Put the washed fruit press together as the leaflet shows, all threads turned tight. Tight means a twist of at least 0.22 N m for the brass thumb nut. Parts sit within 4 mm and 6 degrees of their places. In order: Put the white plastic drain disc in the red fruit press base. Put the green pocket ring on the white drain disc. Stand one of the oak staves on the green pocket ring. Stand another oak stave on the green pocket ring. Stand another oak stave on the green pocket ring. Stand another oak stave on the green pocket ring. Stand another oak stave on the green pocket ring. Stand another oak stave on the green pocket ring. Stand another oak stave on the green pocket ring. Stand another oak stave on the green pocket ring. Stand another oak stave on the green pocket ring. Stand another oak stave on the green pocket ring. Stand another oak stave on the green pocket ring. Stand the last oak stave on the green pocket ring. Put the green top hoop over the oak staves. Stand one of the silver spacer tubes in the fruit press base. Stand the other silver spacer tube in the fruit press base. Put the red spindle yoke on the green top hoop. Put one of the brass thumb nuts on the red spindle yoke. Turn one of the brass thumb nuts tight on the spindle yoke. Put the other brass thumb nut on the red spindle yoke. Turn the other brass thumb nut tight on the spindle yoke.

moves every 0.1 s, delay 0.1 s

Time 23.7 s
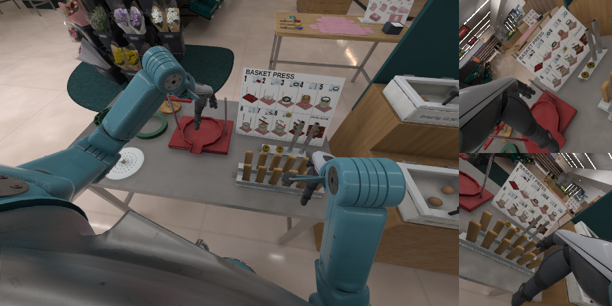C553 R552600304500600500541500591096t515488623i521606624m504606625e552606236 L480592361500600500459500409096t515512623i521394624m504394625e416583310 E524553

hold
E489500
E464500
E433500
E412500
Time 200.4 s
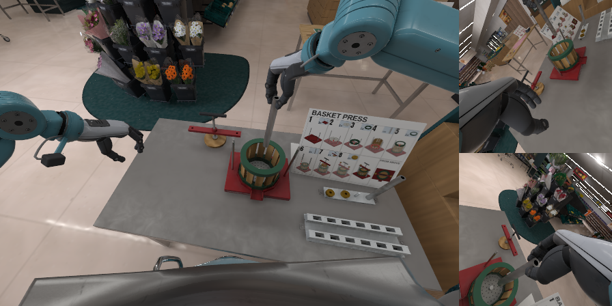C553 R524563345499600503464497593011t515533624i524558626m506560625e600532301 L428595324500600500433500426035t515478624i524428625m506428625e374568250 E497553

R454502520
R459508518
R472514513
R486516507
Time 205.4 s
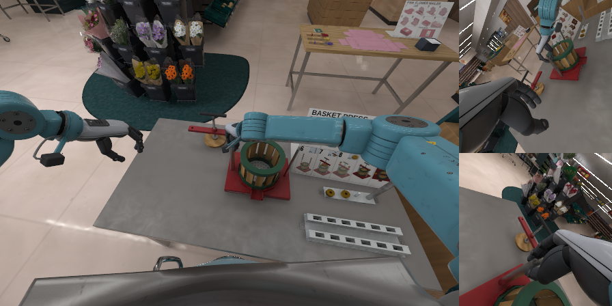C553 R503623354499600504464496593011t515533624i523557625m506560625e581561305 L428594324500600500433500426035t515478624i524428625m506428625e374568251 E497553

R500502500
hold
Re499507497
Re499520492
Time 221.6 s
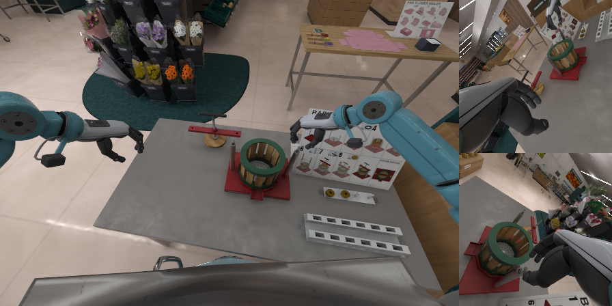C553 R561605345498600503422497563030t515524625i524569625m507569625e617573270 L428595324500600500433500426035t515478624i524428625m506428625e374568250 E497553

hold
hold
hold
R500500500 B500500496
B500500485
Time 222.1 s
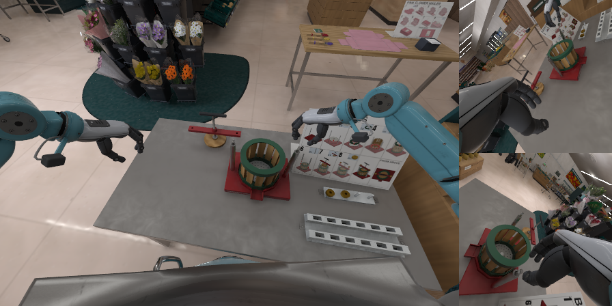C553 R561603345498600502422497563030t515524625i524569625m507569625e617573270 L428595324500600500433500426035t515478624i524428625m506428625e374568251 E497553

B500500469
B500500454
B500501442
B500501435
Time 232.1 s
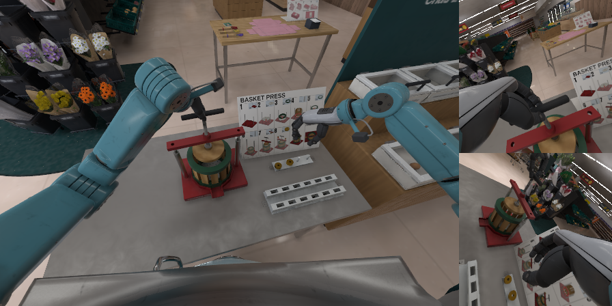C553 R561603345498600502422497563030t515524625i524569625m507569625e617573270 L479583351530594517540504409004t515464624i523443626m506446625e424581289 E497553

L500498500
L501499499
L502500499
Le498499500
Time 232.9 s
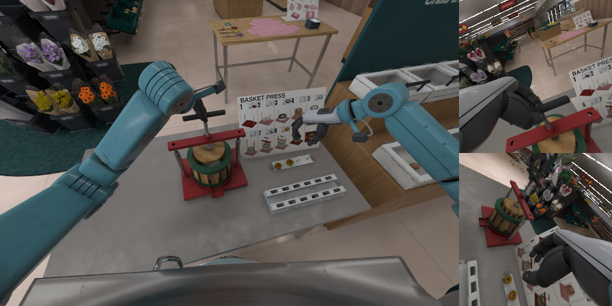C553 R561603345498600502422497563030t515524625i524569625m507569625e617573270 L480584351530594517540504408004t515464624i523443626m506446626e424582289 E497553

L500503499
L500503499
L500505499500501500500
L500498500500500500500
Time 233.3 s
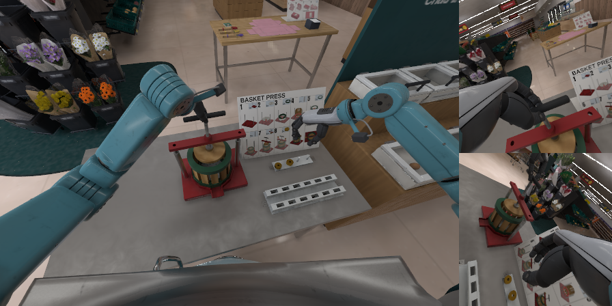C553 R561603345498600502422497563030t515524625i524569625m507569625e617573271 L480585351530594517540504408004t515463624i523444625m506446625e423583289 E497553

L500497500
hold
hold
hold
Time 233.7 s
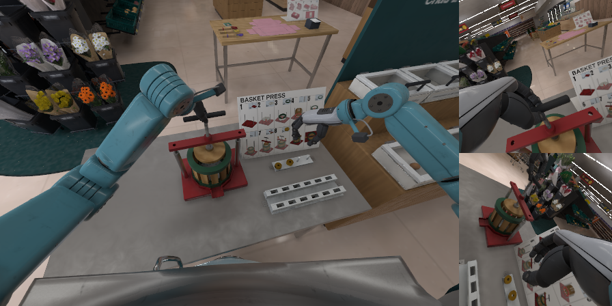C553 R561603345498600502422497563030t515524625i524569625m507569625e617573270 L480585351530594517540504409004t516463624i523444626m506446626e424582289 E497553

hold
L500493499
L500489499
L500490499
hold
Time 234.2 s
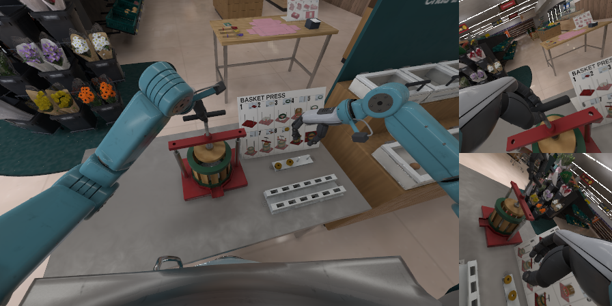C553 R561603345498600502422497563030t515524625i524569625m507569625e617573270 L480583351530594517540504408004t515463624i523444625m506446626e424581289 E497553

hold
hold
Lt503482494i497515494m500506497
hold
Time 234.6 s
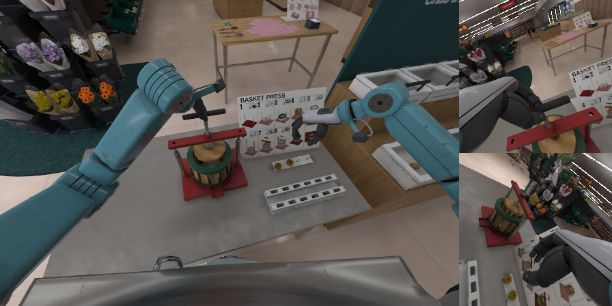C553 R561603345498600502422497563030t515524625i524569625m507569625e617573270 L480583351530594517540504408004t515463624i523444626m506446626e424581289 E497553

hold
hold
L499498499
L498499499
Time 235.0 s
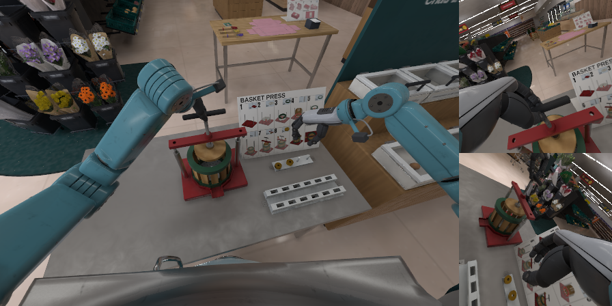C553 R561603345498600502422497563030t515524625i524569625m507569625e617573270 L480583351530594517540504408004t515464624i523444626m506446626e424581289 E497553

L498500499500499500500
L498499499
L498499499500499500500
L498500499501499500500
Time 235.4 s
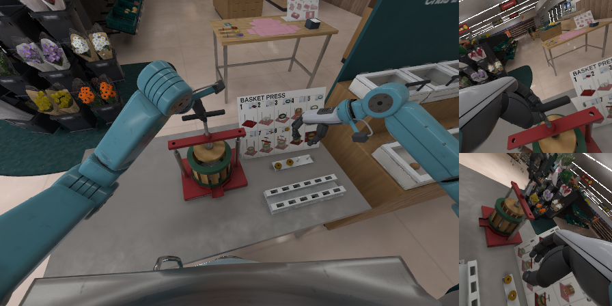C553 R561603345498600502422497563030t515524625i524569625m507569625e617573270 L479584351529594517541504409004t515464624i523444626m506446626e424582289 E497553

L499501499
L500502499
L500503499
L500504499
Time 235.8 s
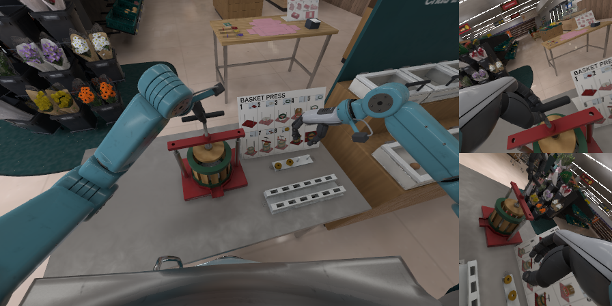C553 R561603345498600502422497563030t515524625i524569625m507569625e617573270 L479585350529594518542504409004t515464624i523444626m506446626e423583288 E497553

L500504499
L499505500
L499497500t501482493
hold
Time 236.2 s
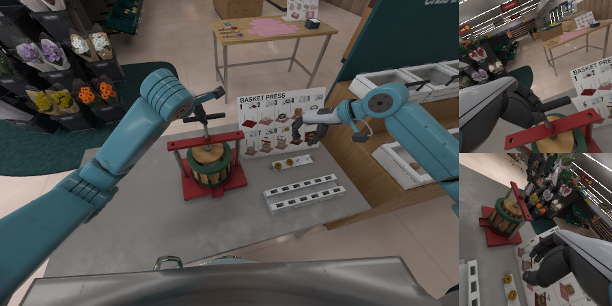C553 R561603345497600502422497563030t515524625i524569625m507569625e617573271 L479586351530594518542505409004t516463624i523444626m507446625e423583288 E497553

hold
hold
hold
hold
L498495499
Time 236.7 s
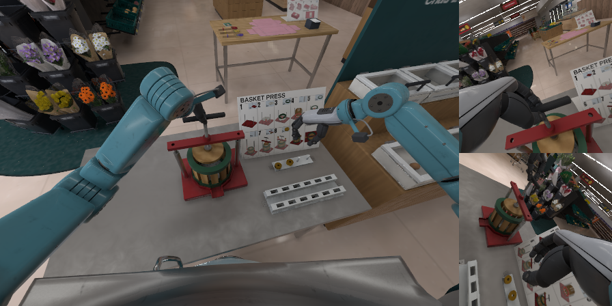C553 R561603345498600502422497563030t515524625i524569625m507569625e617573270 L479586351529594518542504409004t515463624i523444626m507446625e423583288 E497553

L498492499
L499490499
L500491499
hold
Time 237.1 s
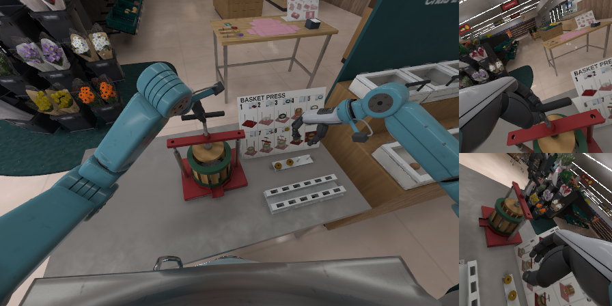C553 R561603345498600502422497563030t515524625i524569625m507569625e617573270 L479584350529594518542504409004t514463624i523444626m507446626e424582289 E497553

hold
hold
hold
hold
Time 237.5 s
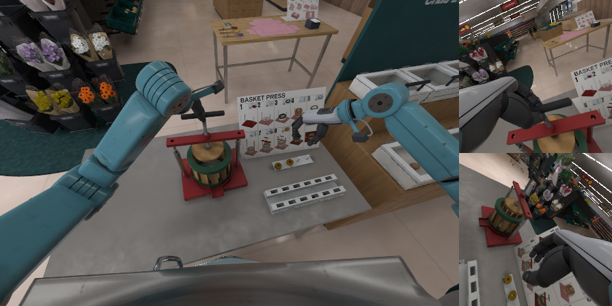C553 R561603345498600502422497563030t515524625i524569625m507569625e617573270 L479583350529594518542504409004t514463624i523444626m507446626e424582289 E497553

L500497499500498500500
L500496498500496500500
L501496498500496500500
L502497498500496500500
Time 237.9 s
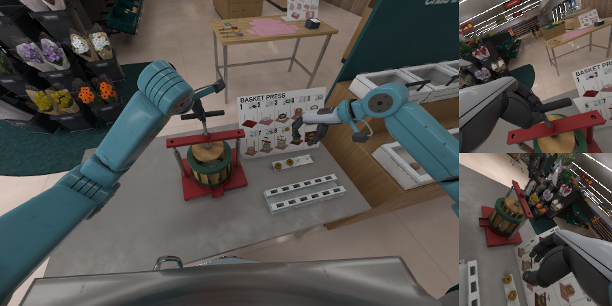C553 R561603345498600502422497563030t515524625i524569625m507569625e617573270 L479583350529594519545504411004t514463624i523444626m507446626e425582289 E497553

L502497498500496500500e502498502
L501497498501496500500e499496503
Le498497502
hold
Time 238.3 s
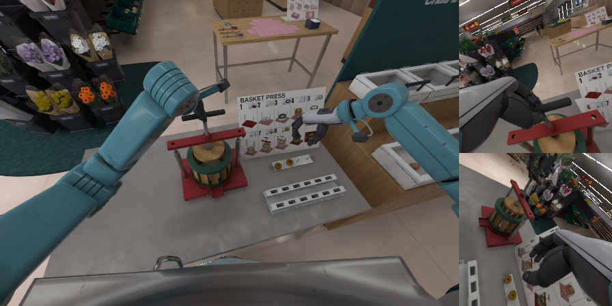C553 R561603345498600502422497563030t515524625i524569625m507569625e617573270 L480583350528594521550504413004t514463624i523444626m507446626e425581290 E497553

hold
hold
L500499500
hold
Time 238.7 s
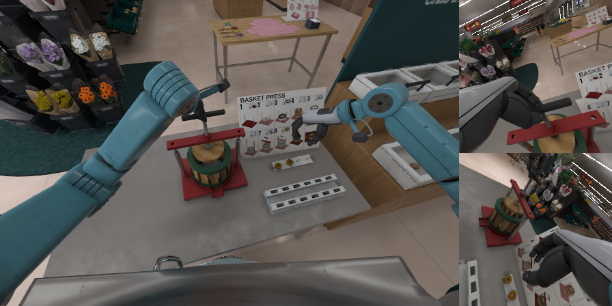C553 R561603345498600502422497563030t515524625i524569625m507569625e617573270 L480583350528594520550504413004t514463624i523444626m507446626e425581290 E497553

L499500499
L499500499
L499500499
L499500499500499500500
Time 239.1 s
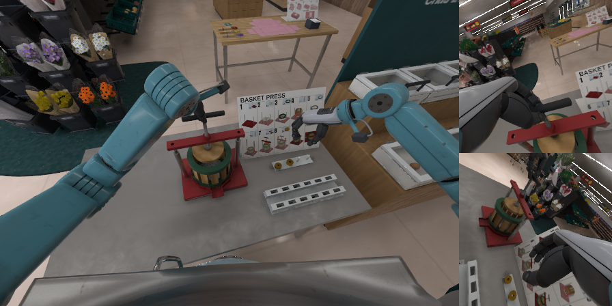C553 R561603345498600502422497563030t515524625i524569625m507569625e617573270 L479584350528594520550504413004t514463624i523444626m507446626e425582290 E497553

L500500499
L500501499
L500502499
L500503499
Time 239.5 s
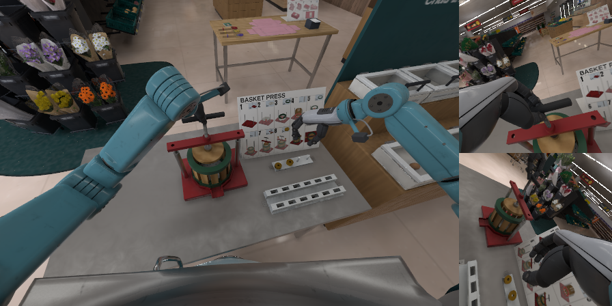C553 R561603345498600502422497563030t515524625i524569625m507569625e617573270 L479586350527594520551504414004t514463624i523444626m507446626e425582289 E497553

L500503500
L500504500
L500504499
L499503499
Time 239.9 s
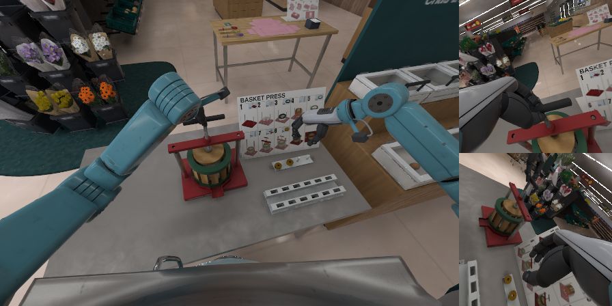C553 R561603345498600502422497563030t515524625i524569625m507569625e617573270 L479588350527594520551504414004t514463624i523444626m507446626e425584288 E497553

L499502499t504483494i498513494m499506497
L500503499
L500504500
L500504500
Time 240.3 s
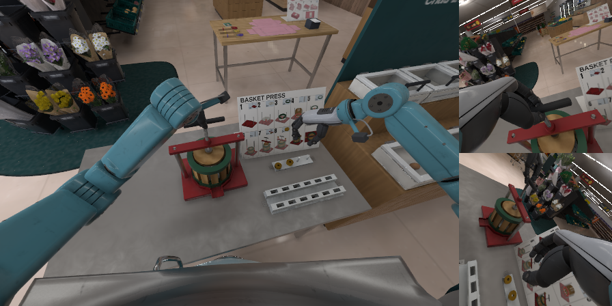C553 R561603345498600502422497563030t515524625i524569625m507569625e617573270 L479591350527594520551504414003t514463624i523444625m506446626e424585287 E497553

L500503499
L499502499
L499501499
hold
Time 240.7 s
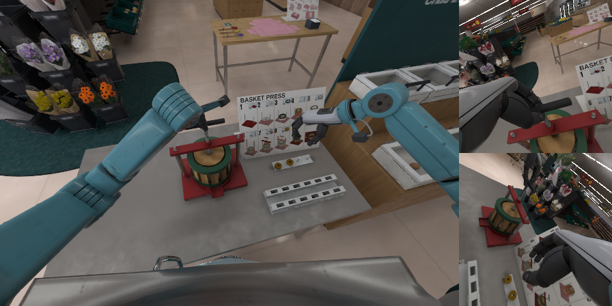C553 R561603345498600502422497563030t515524625i524569625m507569625e617573270 L479592350528594521551504414003t515463624i524444625m506446625e424586286 E497553

hold
hold
L500500501499500500500
L499500503497500499500
L499500505496500498500
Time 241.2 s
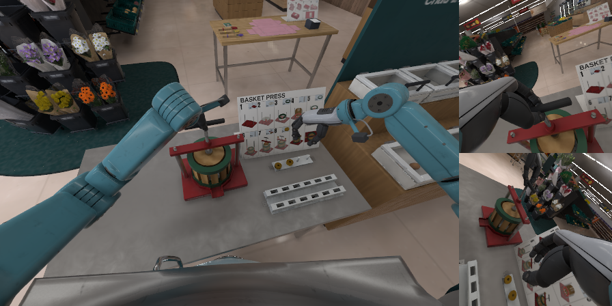C553 R561603345498600502422497563030t515524625i524569625m507569625e617573271 L479592350528594519551502414003t515463624i524444625m506446625e424585287 E497553

L499500505496500499500
L499500504497500499500m500504498
L499501502
hold
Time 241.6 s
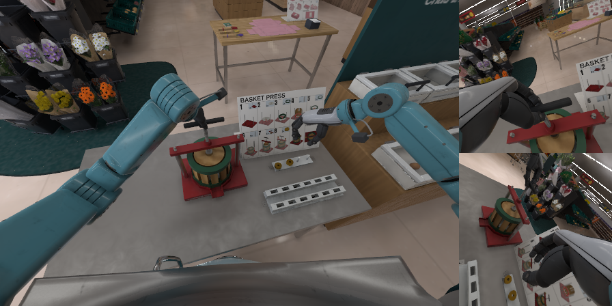C553 R561603345498600502422497563030t515524625i524569625m507569625e617573271 L479592352530594514551497414003t515463624i524444625m506446625e425584288 E497553

hold
L501502500t501491497i499507497m500502499
L501501500499500500500t499500500i499500500m499500500
L500500500t500501500i500499500m500499500
Lt500502500i500498500m500498500
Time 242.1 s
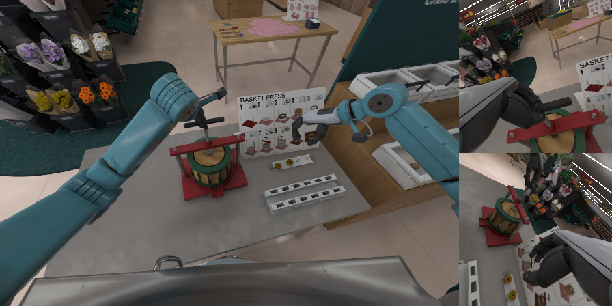C553 R561603345498600502422497563030t515524625i524569625m507569625e617573271 L479592352530594514551496414005t514465624i524443625m506446626e425584288 E497553

L500500500t501502500i500498500m500497500
L500498500t501503500i500498500m500497500e497497502
L500490500t501508500i500492500m500490500
L500482500500501501500i500492500m500489500
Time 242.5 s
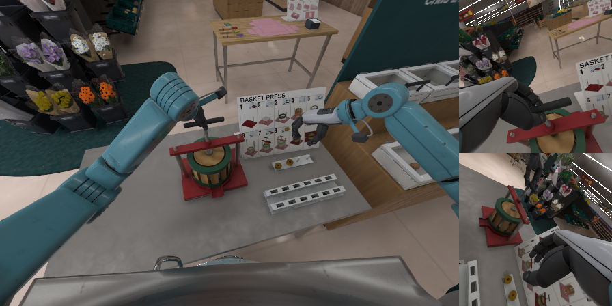C553 R561603345498600502422497563030t515524625i524569625m507569625e617573271 L479591352530594514551496414014t515468624i524440625m506440626e425583289 E497553

L499481499500506502500i500493500m501491499
L496485498499511503500t500501500i500499500m501497499
L489488495499515503500t500504500i500495500m500495500
L482487491499518504500t500508500i500492500m500493500
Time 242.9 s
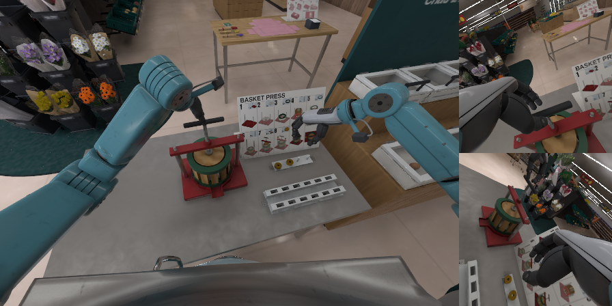C553 R561603345497600502422497563030t515524625i524569625m507569625e617573271 L476584350528596509538497408026t515473624i524433625m507432625e422579290 E497553

L476486487499519505500t500507500
L472486485499519505500
L468487483499519505500
L466488481499519505500e458485486
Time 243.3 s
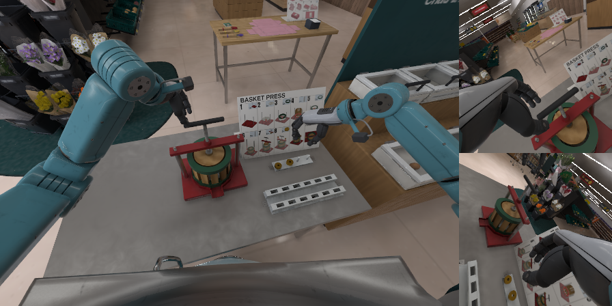C553 R561603345497600502422496563030t515524625i524569625m507569625e617573271 L465579344522598501511498401040t515480624i524426625m506425625e409577287 E497553

L463489480500519505500e453480482
L461489480500519505500e456483478
L461490480500519505500
L463491481500519505500
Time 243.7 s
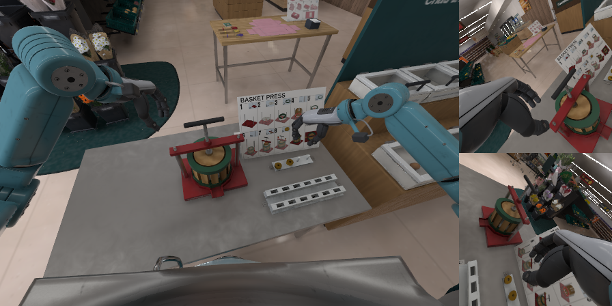C553 R561603345497600502422497563030t515524625i524569625m507569625e617573271 L449574335514599496483499401040t515480624i524426625m506425625e391570278 E497553

L465493482501519505500
L466494482502518505500
L469496484502518504500
L473498486502519504500
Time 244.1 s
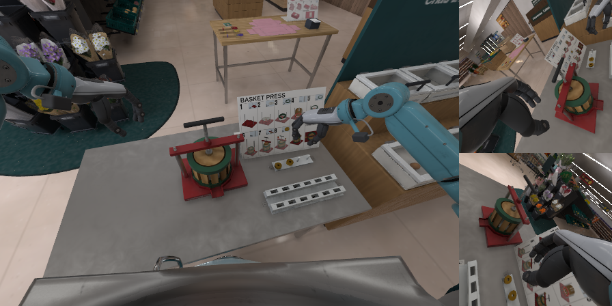C553 R561603345497600502422496563030t515524625i524569625m507569625e617573271 L434571328506600497457500410040t515480624i524426625m506425625e379565266 E497553

L479501489502519504500
L485503492502517504500
L492504496502513503500
L497504498501509502500
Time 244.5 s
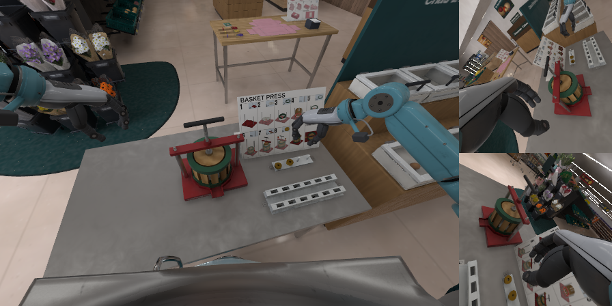C553 R561603345497600502422497563030t515524625i524569625m507569625e617573271 L427572324501600499437500423040t515480624i524426625m506425625e375564259 E497553

L499503500501505501500
hold
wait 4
L501501500
hold
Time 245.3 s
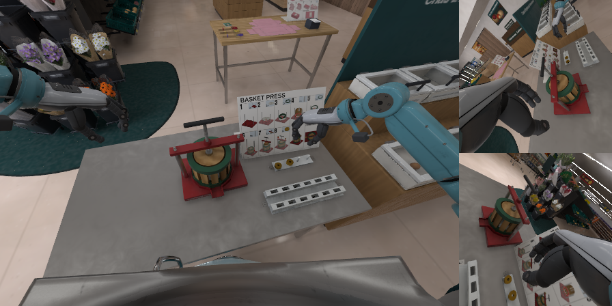C553 R561603345498600502422497563030t515524625i524569625m507569625e617573271 L427573324500600500433500425040t515480624i524426625m506425625e375564259 E497553

hold
hold
B500503505
B500512519
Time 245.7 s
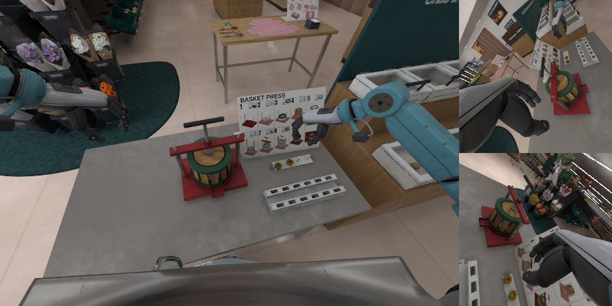C553 R561603345497600502422496563030t515524625i524569625m507569625e616573271 L427573324499600500433500425040t515480624i524426625m506425625e375564259 E497553

B499524537
B498532550
B498534553
B499530547
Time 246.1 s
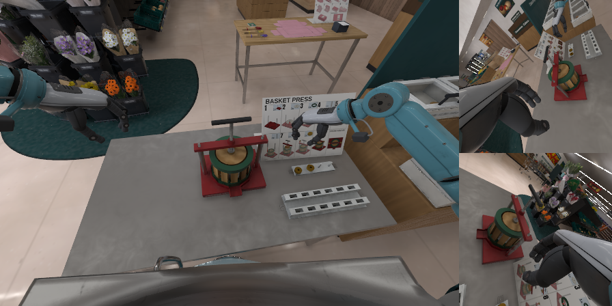C553 R562602345498600502422497563030t515524625i524569625m507569625e618573270 L427573324500600500433500425040t515480624i524426625m506425625e376564259 E497553

B499520532
hold
hold
hold
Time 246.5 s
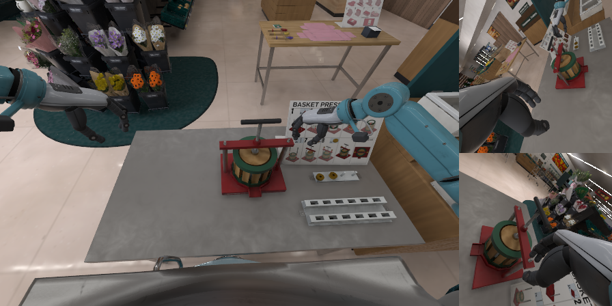C553 R562602345498600502422497563030t515524625i524569625m507569625e617573271 L427573324500600500433500425040t515480624i524426625m506425625e375564259 E497553

hold
hold
hold
hold
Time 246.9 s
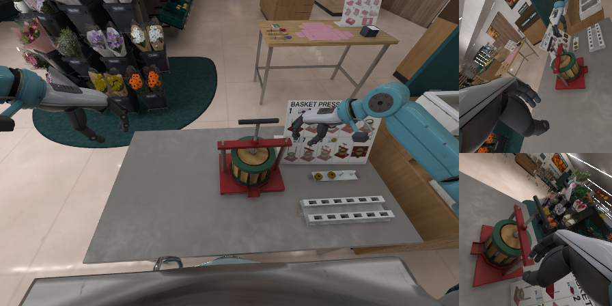C553 R562603345498600502422497563030t515524625i524569625m507569625e617573271 L427573324500600500433500425040t515480624i524426625m506425625e375564259 E497553

hold
hold
R500500500500501500500
R502499500500504500500 L500498500500496500500
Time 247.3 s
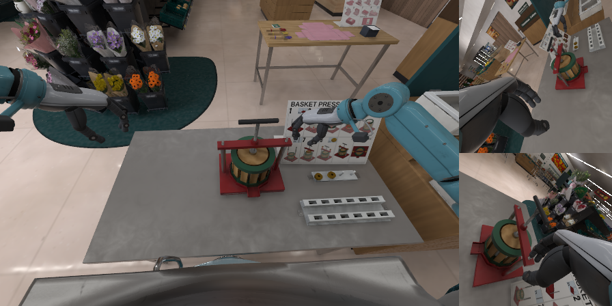C553 R562603345498600502423497563030t515524625i524569625m507569625e617573270 L427573324500600500433500425040t515480624i524426625m506425625e375564259 E497553

R507500500500508500500t500498500i500503500m500503500 L501496500500492500500
R516510500499513500500t500494500i500506500m500506500 L502496500500488500500
R525523500499516499500 L503497500500485500500t500502500i500499500m500499500
R532533500500518499500 L505501501500483500500
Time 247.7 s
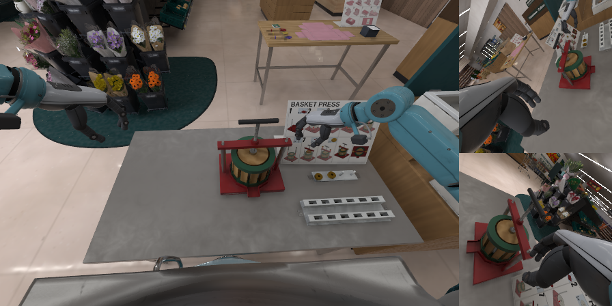C553 R568607345498600502435498576039t515520625i524574625m507574625e620573266 L428572324500600500446500416040t515480624i524425625m506425625e375563260 E497553

R535538500500518499500 L508505501500483500500
R535541500499518500500 L510510501500483500500
R534543499499517500500 L512513502500482500500
R533544499500517499500 L514515502500482500500
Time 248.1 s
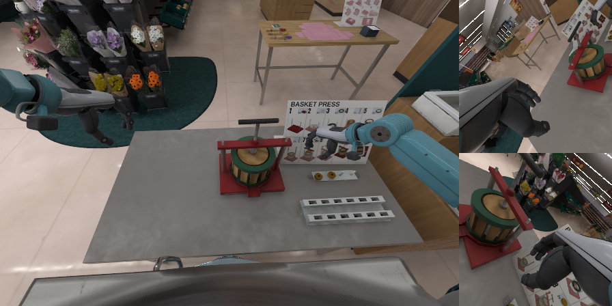C553 R582624345499600501456499590042t515518625i524575625m507575625e622575257 L432575325500600500470500405043t515482624i524425625m506424625e377566262 E497553

R532544499500517499500 L516517502500482500500
R530545500500516499500 L517518501500482500500
R527546502499515499500 L517519501500483500500
R524547502499515500500 L516520501500483500500
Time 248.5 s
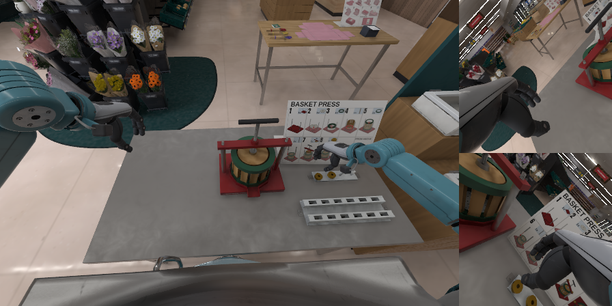C553 R595643345500600500478500598042t515518625i524575625m507575625e619581253 L439583325500600500496500400043t515482624i524425625m506424625e384572268 E497553

R521544502500513500500 L515521501500483500500e517512512
R514535501500510499500 L513520500500483500500e513506511
R507524501500507499500 L510518500500485500500e512506509
R502513501 L506514500500488500500
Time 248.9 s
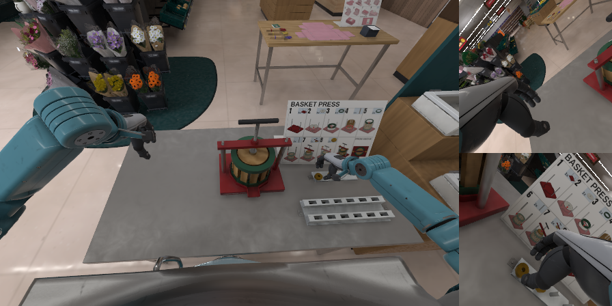C553 R602658345500600500494500600042t515518625i524575625m507575625e613587254 L444591326500600500520500402043t515482624i524425625m506424625e390576272 E497553

L503510500500492500500
R500500500500501500500 L501505500500496500500
L500502500
R500500500500500500500
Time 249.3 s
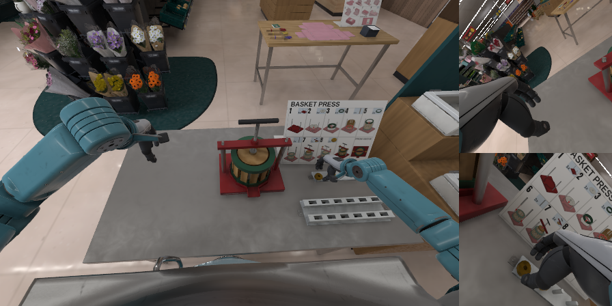C553 R602659345500600500495500600042t515518625i524575625m507575625e612588254 L445594326500600500528500404043t515482624i524425625m506424625e392577273 E497553

hold
hold
R500508501
R499515501t500505500i500498500m500497500
R499518500t500508500i500495500m500495500
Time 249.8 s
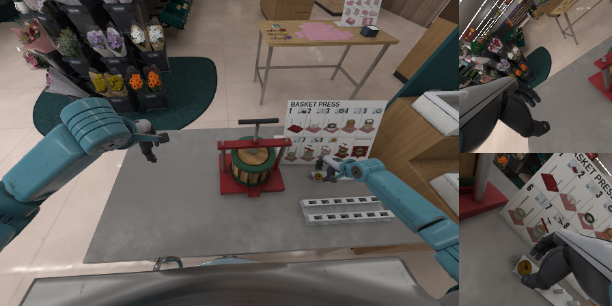C553 R602662346500600500495500600041t515519625i524575625m507575625e611589255 L445594326500600500527500404043t515482624i524425625m506424625e392578273 E497553

R500515500m500495500
R500509500t500506500i500496500m500495500
Rt500500499i500496500m500495500
Rt500499500i500496500m500495500
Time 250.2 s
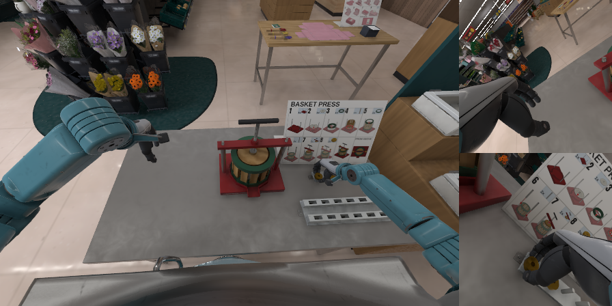C553 R602666346500600500495500600029t515525625i524569625m507569626e609591256 L445594326500600500527500404043t515482624i524425625m506424625e392577273 E497553

Ri500495500m500500499
Ri500495500m500501500
Rt500502500i499500500m500499500
Rt500507498i499499499m500496499
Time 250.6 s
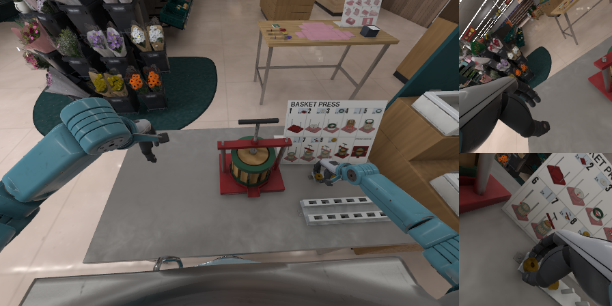C553 R602666346500600500495500600029t515523625i524566626m507569625e609591256 L445594326500600500527500404043t515482624i524425625m506424625e392577273 E497553

R500499500t501511498i499497499m500494499
R499489500t501511498i500495499
R497476499501499500500t501509498
R489464496m499494498
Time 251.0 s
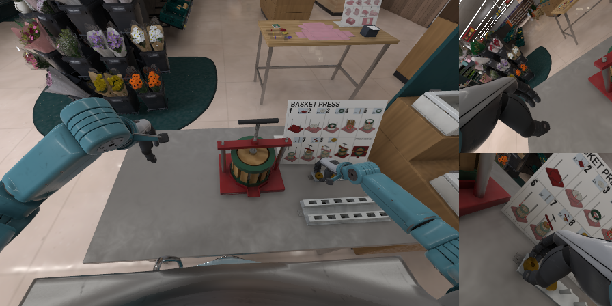C553 R601662345500600500495500600027t515525624i524567625m507567626e611589254 L445594326500600500527500404043t515482624i524425625m506424625e392577273 E497553

R480457493500498500500t501509498
R473454492499497500500t501511498i499495499
R470454491499497500500t501513497i499494498m500494497
R468455490500498500500m500493497
